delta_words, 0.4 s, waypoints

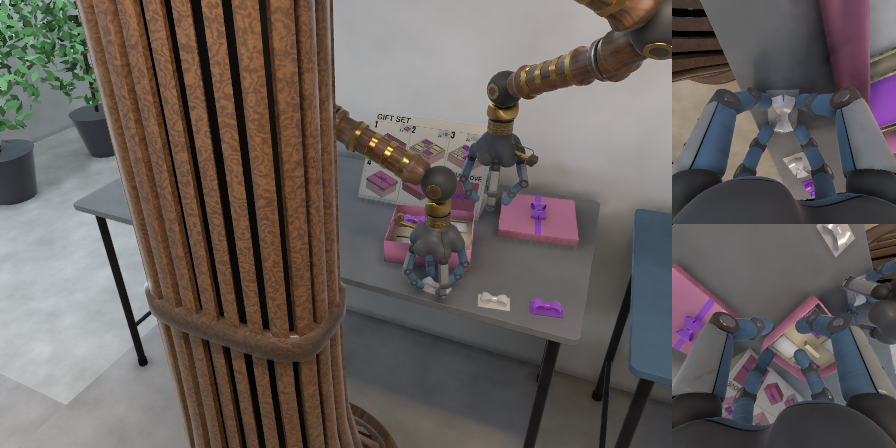R 378 669 1222, 0 100 0, -97 0 26, 53, tips 0 -37 179, 36 0 179, 0 36 179, -36 0 178. L 226 835 1092, 4 100 5, -12 -5 99, 54, tips 0 37 179, 37 0 179, 0 -37 179, -36 0 179. Base. Camera 858, -1 52 86, 100 3 0

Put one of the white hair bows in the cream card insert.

R right 0 tipaway 0 close 1t500500500i500500500m500500500r500500500 L right 0 tipaway 0 close 22t500488500i490500500m500512500r510500500 B500500500
